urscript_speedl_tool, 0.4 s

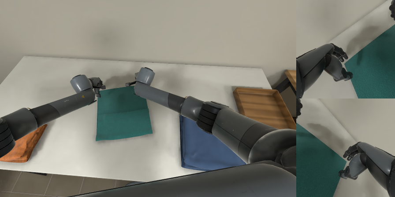R -49 690 556, 0 100 0, -22 0 98, 48, tips 17 15 124, 26 79 125, 6 79 125, -15 79 121. L -289 691 516, 2 100 0, 11 0 -99, 48, tips 16 -14 124, 26 -79 125, 6 -79 125, -16 -80 121. Base. Head -9 56. Camera 1550, 0 83 56, 100 0 0

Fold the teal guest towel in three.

speedl(in_tool([0.000, 0.009, 0.054, -0.04, 0.01, 0.02]), a=5) # right
rq_move(125) # right
set_thumb([0.000, 0.000, 0.000]) # right
set_index([0.000, 0.000, 0.000]) # right
set_middle([0.000, 0.000, 0.000]) # right
set_ring([0.000, 0.000, 0.000]) # right
speedl(in_tool([-0.008, -0.007, 0.057, 0.03, -0.02, -0.02]), a=5) # left
rq_move(125) # left
set_thumb([0.000, 0.000, 0.000]) # left
set_index([0.000, 0.000, 0.000]) # left
set_middle([0.000, 0.000, 0.000]) # left
set_ring([0.000, 0.000, 0.000]) # left
set_base([0.000, 0.000, 0.000])
set_head([0.00, 0.00])
